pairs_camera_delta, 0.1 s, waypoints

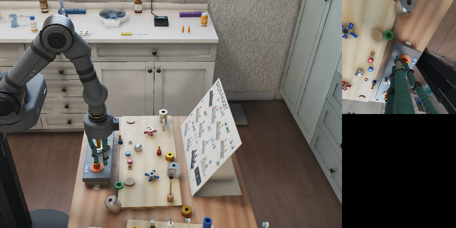R -260 170 1414, -4 80 60, -36 55 -75, 28. Base. Camera 1093, 4 -80 -60

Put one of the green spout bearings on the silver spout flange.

position x=+18 y=-1 z=-20 rotation rx=+0.0 ry=+0.8 rz=+0.6 grip=+19 | base forward=-1 left=+0 turn_left=+0.0
